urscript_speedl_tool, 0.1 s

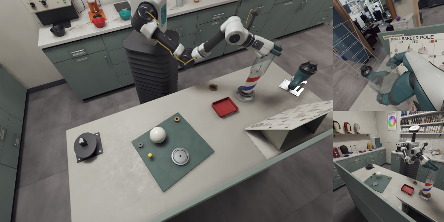R 486 474 690, 70 51 50, 58 0 -81, 71, tips 15 6 124, 24 91 125, 6 92 125, -10 43 56, -22 42 51. Base. Camera 841, -3 82 57, 100 4 0

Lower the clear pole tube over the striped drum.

speedl(in_tool([-0.141, 0.003, 0.079, 0.00, 0.00, 0.00]), a=5)
rq_move(107)
set_thumb([0.000, 0.000, 0.000])
set_index([0.000, 0.000, 0.000])
set_middle([0.000, 0.000, 0.000])
set_ring([0.000, 0.000, 0.000])
set_little([0.000, 0.000, 0.000])
set_base([0.000, 0.000, 0.00])
